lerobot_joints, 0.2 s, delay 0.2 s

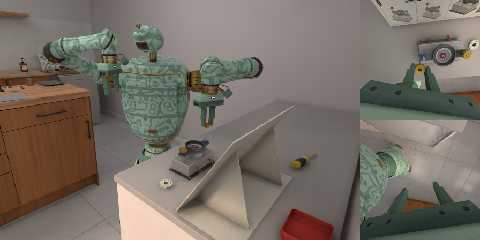R joints 135 38 -87 117 -98 121 141, 386 -131 249, -1 0 -100, 99 -17 -1, 65. L joints 136 56 -112 108 144 -110 118, 487 290 159, 0 0 -100, 57 -82 0, 25. Torso joints 224. Base. Camera 1312 250 447, -94 -8 -32, -9 100 2
{"right_j1.pos": 134.9, "right_j2.pos": 37.5, "right_j3.pos": -86.9, "right_j4.pos": 117.2, "right_j5.pos": -98.3, "right_j6.pos": 121.2, "right_j7.pos": 140.6, "right_grip.pos": 59, "left_j1.pos": 135.6, "left_j2.pos": 56.3, "left_j3.pos": -112.0, "left_j4.pos": 107.7, "left_j5.pos": 143.6, "left_j6.pos": -109.6, "left_j7.pos": 117.8, "left_grip.pos": 23, "t1.pos": 224.5, "forward.pos": 0.0, "left.pos": 0.0, "turn_left.pos": 0.0}

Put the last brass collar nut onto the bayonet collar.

{"right_j1.pos": 134.9, "right_j2.pos": 37.5, "right_j3.pos": -86.9, "right_j4.pos": 117.1, "right_j5.pos": -98.3, "right_j6.pos": 121.2, "right_j7.pos": 140.6, "right_grip.pos": 59, "left_j1.pos": 137.5, "left_j2.pos": 53.3, "left_j3.pos": -115.7, "left_j4.pos": 103.8, "left_j5.pos": 143.5, "left_j6.pos": -106.3, "left_j7.pos": 134.6, "left_grip.pos": 0, "t1.pos": 224.5, "forward.pos": 0.1, "left.pos": 0.0, "turn_left.pos": 0.0}
